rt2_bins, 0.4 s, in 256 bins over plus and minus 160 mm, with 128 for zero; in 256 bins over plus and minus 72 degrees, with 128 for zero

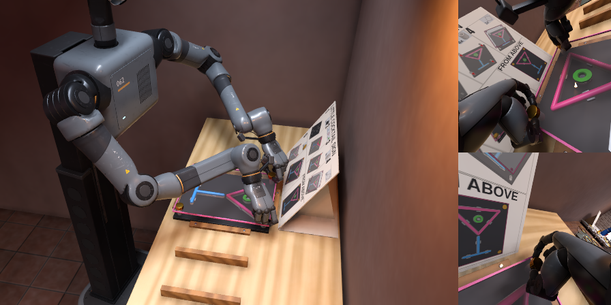R 555 -3 37, 0 0 -100, 72 -70 0, 10, tips 17 28 107, 26 66 109, 6 44 67, -13 40 59. L 518 214 36, -2 0 -100, -88 48 1, 11, tips 16 -26 107, 26 -64 108, 6 -44 68, -13 -40 60. Base. Camera 799 -936 1006, -29 75 -59, 93 37 1

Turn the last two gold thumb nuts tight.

0 128 127 128 128 128 210 212 128 124 128 128 131 128 128 128 128 128 128 128 126 129 129 129 127 210 205 128 132 128 129 124 128 128 128 128 128 128 128 128 128 128
